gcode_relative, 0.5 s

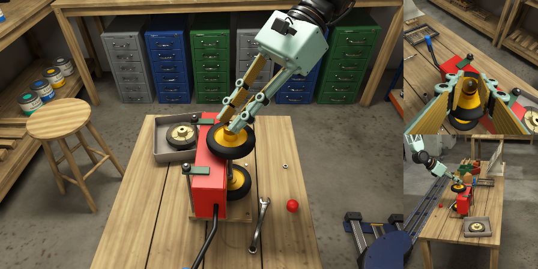R 765 -64 1038, 60 46 -66, 61 -79 0, 30. Base. Camera 764 428 1453, 11 -72 -69, -99 -9 -7

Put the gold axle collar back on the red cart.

G91 G1 X0.1 Y-0.6 Z-5.8 A-0.1 B0.1 C0.1 S50.9
